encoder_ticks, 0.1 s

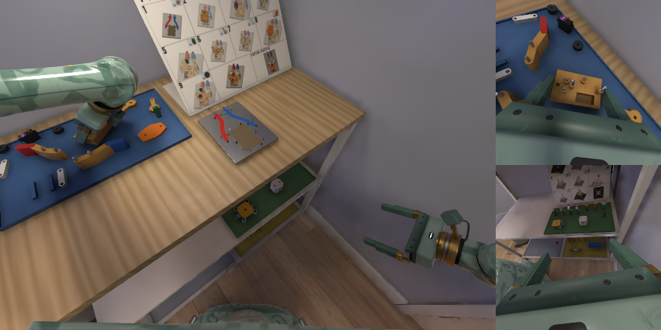R joints -28 57 8 107 134 -40 98, 381 -344 697, 55 65 -52, 77 -64 2, 110. L joints 104 47 -106 93 100 -129 -5, 576 415 855, 12 70 -70, 99 -16 0, 85. Torso joints 214. Base. Camera 195 1 1235, 57 1 -82, 2 -100 0
1726,2698,2137,3265,3569,1597,3166,110,3232,2580,839,3109,3183,585,1991,85,214,0,0,2048

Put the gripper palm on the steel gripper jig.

1726,2698,2137,3265,3569,1596,3166,110,3261,2589,843,3153,3203,560,1983,75,214,0,0,2048
